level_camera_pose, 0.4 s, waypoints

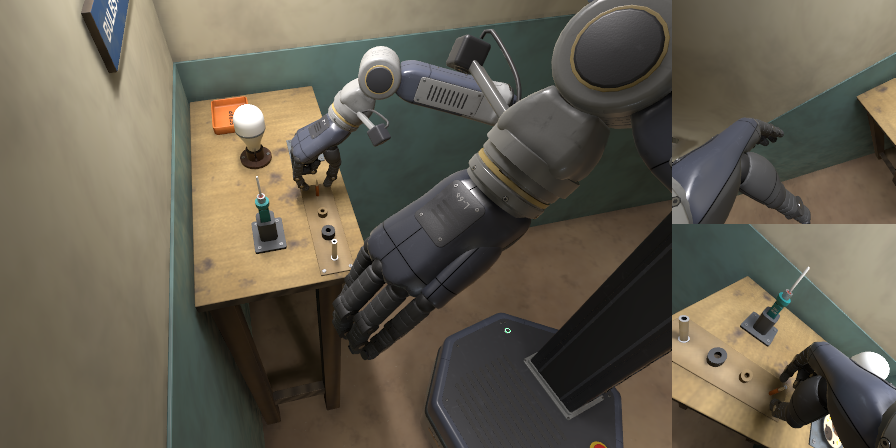R -39 583 561, 0 100 0, -97 0 -23, 15, tips 15 25 124, 15 67 125, 6 43 74, -10 40 66, -21 39 60. L 60 345 194, 0 100 0, 91 0 42, 96, tips 15 12 123, 21 -106 124, 4 -106 125, -13 -107 122, -28 -104 102. Base. Camera 619, 0 78 62, 100 0 0
R490646390500600500403500477015t500500500i500500500m500500500r500500500l500500500 L515586299500600500591500542096t500500500i500500500m500500500r500500500l500500500 B500500500

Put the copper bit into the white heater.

R490647390500600500403500477013t500502500i500499500
